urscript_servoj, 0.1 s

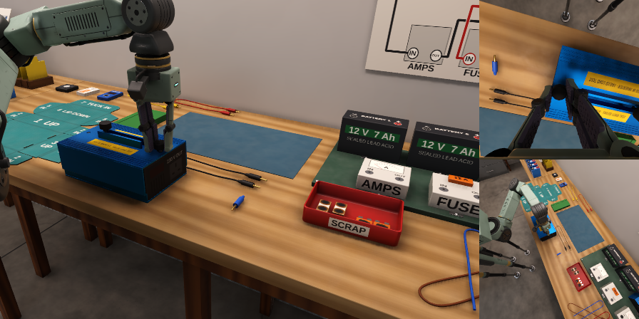R joints -50 105 63 128 61 100 81, 537 -106 907, 0 0 -100, -24 97 0, 23. Torso joints 542. Base. Camera 9 -541 1209, 80 39 -45, 45 -89 3
servoj([-0.8650, 1.8351, 1.1033, 2.2324, 1.0727, 1.7520, 1.4190])
rq_move(206)
set_torso([0.542])
set_base([0.000, 0.000, 0.0000])

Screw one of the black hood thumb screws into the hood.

servoj([-0.8562, 1.8258, 1.1022, 2.2321, 1.0796, 1.7695, 1.9331])
rq_move(254)
set_base([0.000, 0.000, 0.0001])
